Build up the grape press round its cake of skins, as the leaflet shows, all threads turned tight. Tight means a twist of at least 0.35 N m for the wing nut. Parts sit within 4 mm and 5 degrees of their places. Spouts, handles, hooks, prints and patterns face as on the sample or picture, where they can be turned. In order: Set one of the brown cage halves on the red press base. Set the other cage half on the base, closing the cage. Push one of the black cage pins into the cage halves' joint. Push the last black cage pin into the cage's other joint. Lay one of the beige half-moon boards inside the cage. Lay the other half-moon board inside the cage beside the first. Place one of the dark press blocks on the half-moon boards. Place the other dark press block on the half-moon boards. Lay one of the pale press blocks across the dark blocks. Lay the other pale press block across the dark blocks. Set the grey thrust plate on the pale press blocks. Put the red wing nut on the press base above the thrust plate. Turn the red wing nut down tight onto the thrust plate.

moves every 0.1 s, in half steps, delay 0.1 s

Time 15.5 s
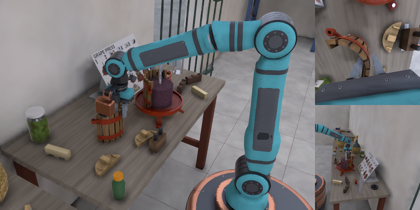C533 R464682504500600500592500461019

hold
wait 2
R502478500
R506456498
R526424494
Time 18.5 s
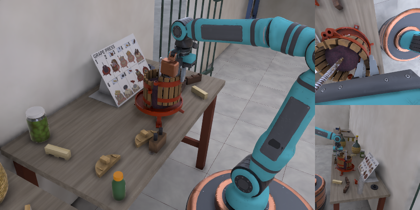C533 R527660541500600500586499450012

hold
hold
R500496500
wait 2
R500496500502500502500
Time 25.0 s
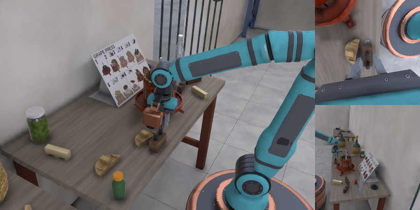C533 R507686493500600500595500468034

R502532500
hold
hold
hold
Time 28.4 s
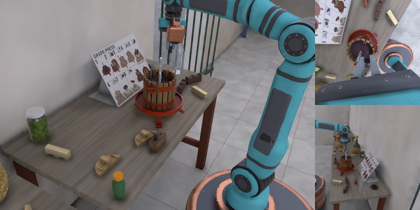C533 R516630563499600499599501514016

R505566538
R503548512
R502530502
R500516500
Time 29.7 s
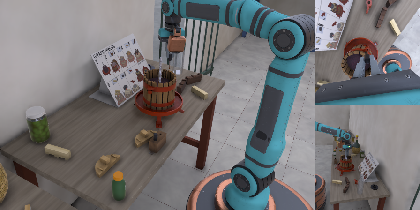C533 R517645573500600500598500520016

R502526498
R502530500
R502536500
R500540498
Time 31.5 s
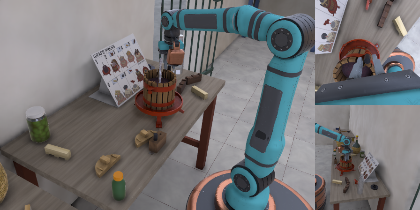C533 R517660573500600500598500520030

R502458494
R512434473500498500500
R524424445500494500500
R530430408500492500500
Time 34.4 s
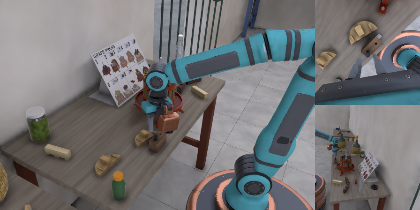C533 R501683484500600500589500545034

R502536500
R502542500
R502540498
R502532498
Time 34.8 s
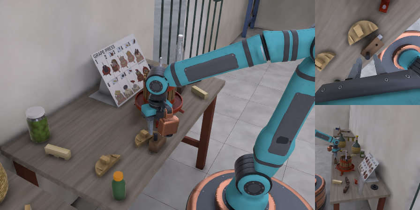C533 R501688484500600500589500545034

hold
hold
hold
R502500500500500500466
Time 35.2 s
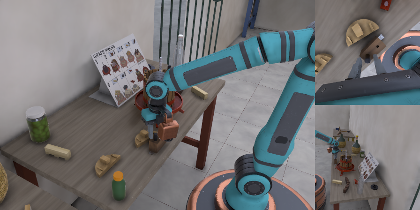C533 R501692484500600500589500545034

hold
hold
hold
hold
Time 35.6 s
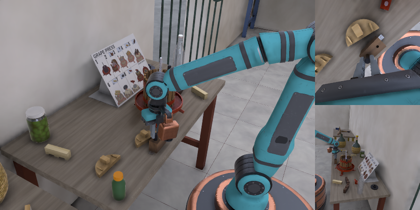C533 R501693484500600500589500545015

hold
R500480500
R500460500
R500434498
R502416500
R501398508500498500500
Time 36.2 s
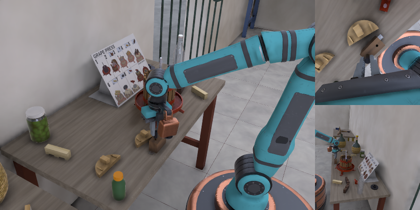C533 R501688484500600500589500545015

R499386520500496500500
R496376538500492500500
R492372556502488500500
R491372572502484500500
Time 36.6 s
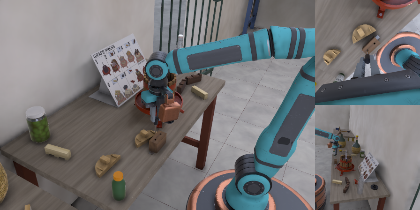C533 R501671486500600499589501546015

R491376582502484500500
R490380590502484498500
R490386596502484498500
R489392604502484498500
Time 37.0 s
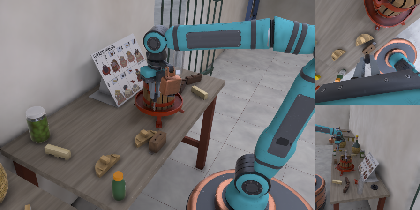C533 R499651498499600500584501554015

R487402609500486500500
R486420619500486500500
R486444625502486500500
R486488617502488500500
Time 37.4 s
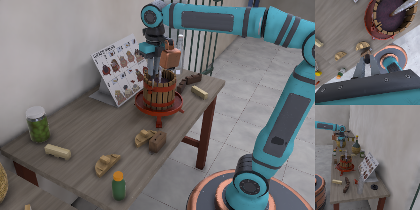C533 R497635515500600499579501561015

R489526600502490500500
R494552566
R498558536502496500500
R501544512
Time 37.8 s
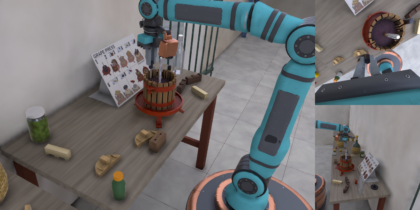C533 R494636532500600499575501566015

R502528502
hold
R500506500
hold
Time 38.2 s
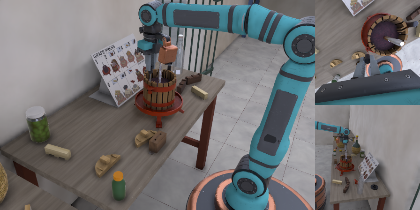C533 R494642534500600500575500566015

hold
hold
hold
R502508498
R502520500
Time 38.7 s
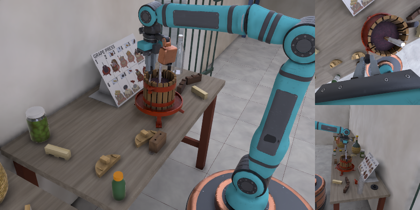C533 R494643534500600500575500566015

R502526500
R502528500
R502526498
R502526498
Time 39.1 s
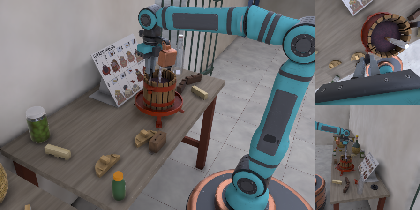C533 R494646534500600500575500566015

R502530498
R502536500
R502538498
R502538498
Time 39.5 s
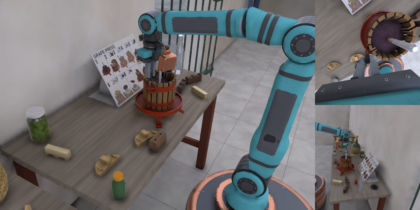C533 R494652534500600500575500566015

R502536498
R502532498
R502522500
hold
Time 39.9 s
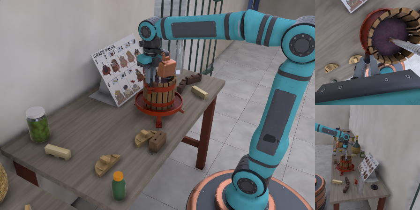C533 R494658534500600500575500566015

hold
hold
R502498498500500500514
hold
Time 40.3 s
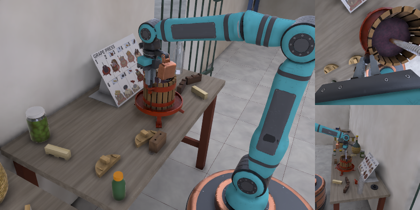C533 R494659534500600500575500566015

hold
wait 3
R502482500
R500466496
R499448478496500498500
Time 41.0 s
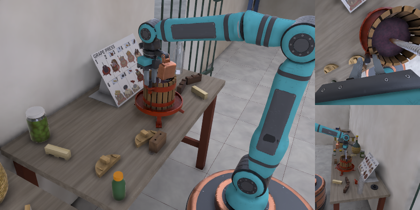C533 R494659534500600500575500566029

R497444456494500494500
R493462425491498491500
R488492403487498489518
R485532393487498489500
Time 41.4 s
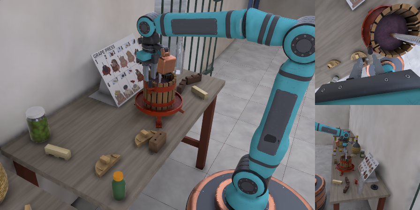C533 R494652528502600498575500566029

R485566397487498487500
R488594407487498489500
R489610419487498489500
R492620433487498489500
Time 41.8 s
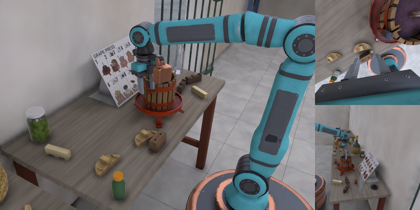C533 R491659512509599491574499567047

R494624443487498489500
R497622458489498491500
R498614470
R501592484
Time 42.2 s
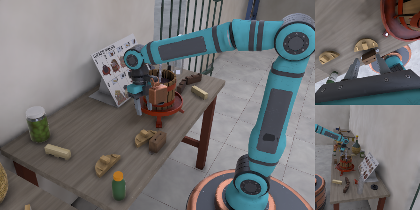C533 R490679502515598484573499568047

R501568492498500500500
R502542498498500500500
R502524498
R502512500
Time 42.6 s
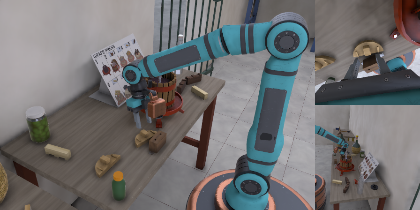C533 R489692500516597483573500568047

hold
hold
hold
hold
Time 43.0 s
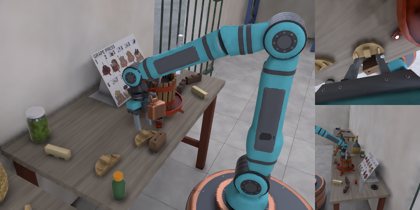C533 R489694500516597482573500568047

R502508500
R502522500
R502536500
R502544500
R502540500
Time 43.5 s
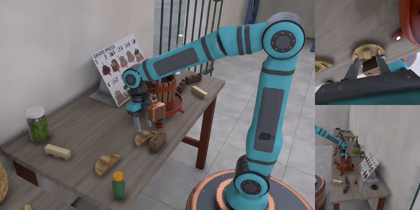C533 R489697500516597482573500568047

R502532500
R502518500
hold
hold
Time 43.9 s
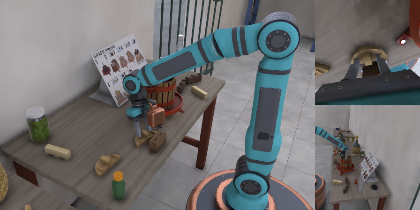C533 R489703500516597482573500568047

R502498498500500500460
R502498500500500500460
R502498500500500500463
R502498500
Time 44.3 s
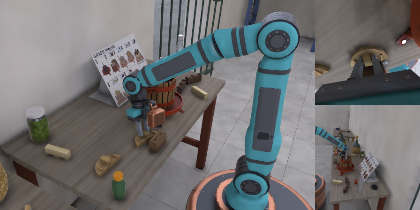C533 R489703500516597482573500568021

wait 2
R502480500
R502456500500502500500
R506418502500510500500
R510386505500522500500
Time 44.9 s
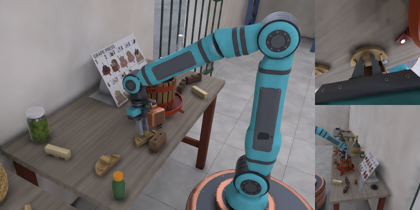C533 R489701500517597482573500568021

R517370509500542500500
R523368516500562500500
R529380520500576500500
R533396522500582500500
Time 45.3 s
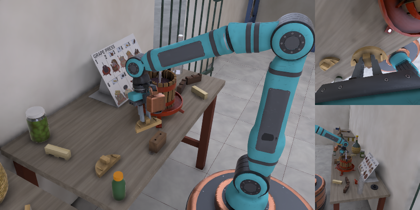C533 R491683502513597480585500553021

R535410522500584500500
R534422524500586500500
R534430524500586500500
R536434526500586500500
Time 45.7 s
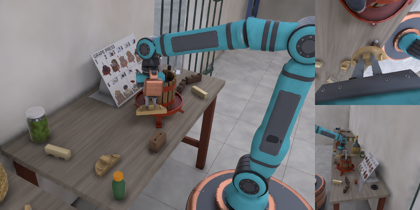C533 R496668505503597476600500510021

R538436527500586500500
R542438529500586502500
R544438531502588500500
R548436531502588500500
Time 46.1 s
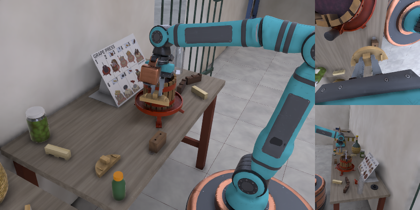C533 R502657510491597477593500462021

R552434535502588500500
R556434540500586500500
R555438546500586500500
R553442552500586500500
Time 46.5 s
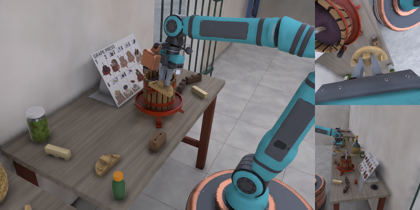C533 R510648516482597484564500423021

R546452561502586500500
R538462569502586500500
R525474576502586500500
R515486581502588500500
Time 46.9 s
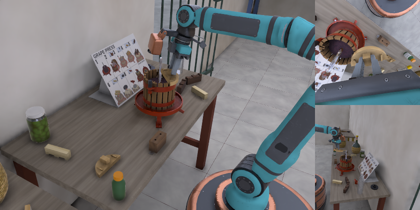C533 R517640525476597494522500402021

R506500587502588500500
R498514588502584500500
R489534581502572500500
R479552569502556500500
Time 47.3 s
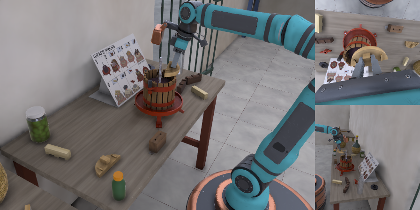C533 R519639538477597506474500404021

R475562548502534500500
R476560530500518500500
R483546515
R490530505
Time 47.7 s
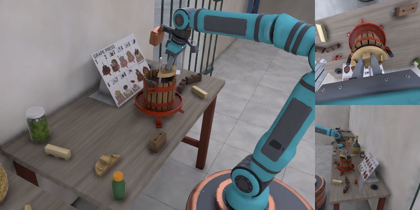C533 R515648548479597512451500413021

hold
hold
hold
R500498500
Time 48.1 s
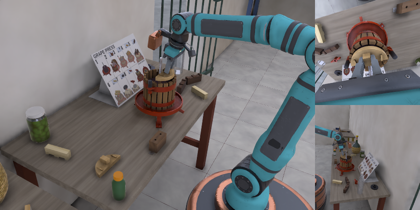C533 R514652549479597512450500414021

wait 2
R502500498
R502504498
R500508498
R500512500
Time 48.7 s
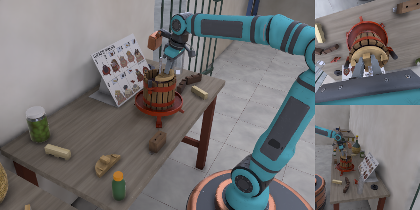C533 R514652549479597512450500414021

R500514500
R502514498
R502514498
R502512498
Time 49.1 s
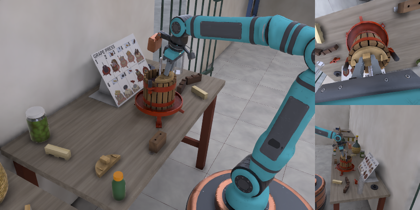C533 R514655549479597512450500414021

R500512498
R500512500
R500514498
R502514500
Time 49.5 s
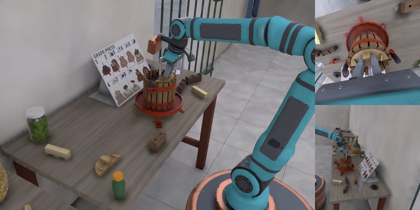C533 R514657549479597512450500414021

R502514498
R502512498
R502512498
R502512498
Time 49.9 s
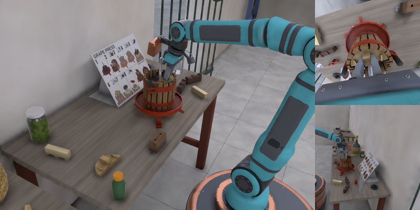C533 R514660549479597512450500414021

R502514500
R500514500
R500512500
R500510498
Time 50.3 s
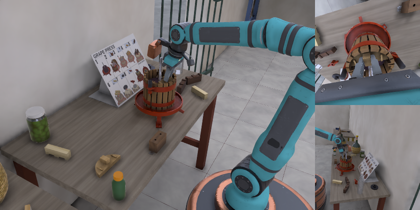C533 R514662549479597512450500414021

R502506498
hold
hold
hold
R502498498500500500513
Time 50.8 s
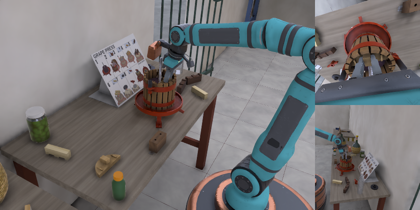C533 R514664549479597512450500413021

hold
hold
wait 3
R500480498
R500458498
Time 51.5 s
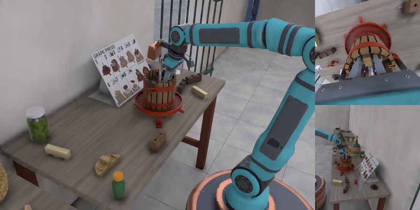C533 R514664549479597512450500413034

R500430494
R499412484500500498500
R487410453496502494500
R471420420495504490514
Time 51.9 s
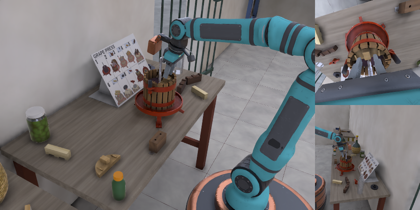C533 R514655548479597512450500414034

R451450391493504488500
R436478378493504488500
R424508373493502489500
R418526374493500491500
